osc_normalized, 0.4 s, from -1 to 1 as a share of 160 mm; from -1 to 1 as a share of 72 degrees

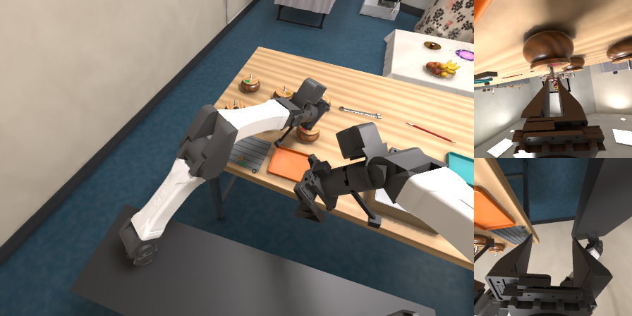R 276 -71 981, -2 64 -77, -96 20 19, 75. L 618 -60 927, 73 -43 -53, 54 84 6, 15. Camera 22 22 1495, 54 18 -83, 31 -95 0

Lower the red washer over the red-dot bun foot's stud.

[0.000, 0.000, 0.000, 0.000, 0.000, 0.000, -1.00, 0.005, -0.003, -0.027, 0.000, 0.000, 0.000, 0.61]
